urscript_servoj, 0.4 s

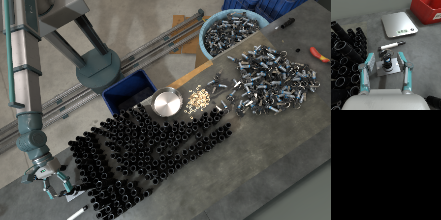R joints 17 84 162 162 16 -23 -16, 994 -258 855, 87 -15 -48, -18 -98 -2, 58. Torso joints 555. Base. Camera 1170 219 1541, -32 7 -94, 52 85 -12
servoj([0.2920, 1.4666, 0.162, 0.162, 0.2709, -0.4089, -0.2854])
rq_move(100)
set_torso([0.555])
set_base([0.000, 0.000, 0.0000])

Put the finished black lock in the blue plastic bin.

servoj([0.2871, 1.4950, 0.168, 0.168, 0.1619, -0.5452, -0.1757])
set_base([0.000, 0.000, 0.0001])
